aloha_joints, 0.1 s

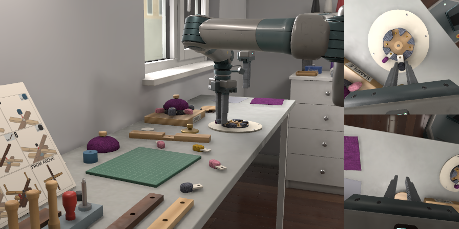R joints 101 55 -104 84 -83 86 -164, 654 -448 932, 0 0 -100, -20 98 0, 27. L joints 94 4 -106 87 -86 74 -35, 587 -76 837, 0 0 -100, -90 44 0, 22. Torso joints 654. Base. Camera -184 1384 1195, 56 -80 -20, -82 -57 -1
[1.634, 0.078, -1.854, 1.513, -1.493, 1.298, -0.614, 0.18, 1.766, 0.966, -1.812, 1.470, -1.456, 1.499, -2.859, 0.21, 0.654, 0.000, 0.000, 0.000]

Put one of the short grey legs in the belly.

[1.627, 0.078, -1.858, 1.512, -1.499, 1.293, -0.617, 0.00, 1.765, 0.965, -1.813, 1.467, -1.456, 1.499, -2.861, 0.21, 0.654, 0.000, 0.000, 0.000]
